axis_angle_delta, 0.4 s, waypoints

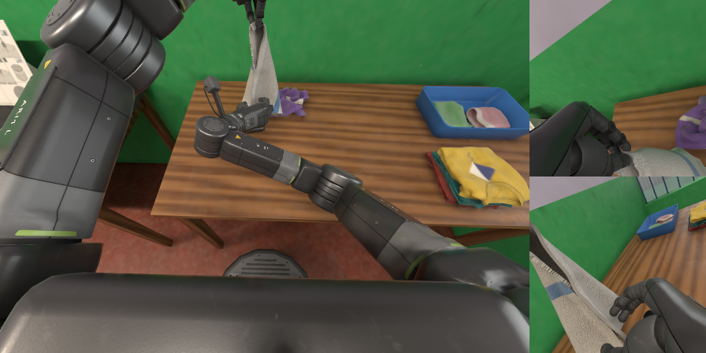R 555 48 189, 90 12 -41, 14 -99 0, 35, tips 15 21 124, 24 71 125, 7 71 125, -10 40 66, -22 39 60. L 625 34 373, 0 0 -100, -87 -50 0, 0, tips 15 -39 126, 24 -52 126, 7 -51 126, -10 -43 56, -22 -42 51. Base. Camera 81 2 568, 50 1 -87, 2 -100 0

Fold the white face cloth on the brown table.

right position: 0.0 0.0 0.0; gripper: 2.2; thumb: 0.0 0.6 0.0; index: 0.0 -0.8 0.0; middle: 0.0 -0.8 0.0; ring: 0.0 0.0 -0.1; little: 0.1 0.0 -0.1
left position: 0.0 0.0 0.0; thumb: 0.6 -4.0 -2.1; index: -0.5 1.7 -0.8; middle: -0.2 1.8 -1.0; ring: 0.0 0.0 0.0; little: 0.1 0.0 0.1
base: 0.0 0.0 0.0
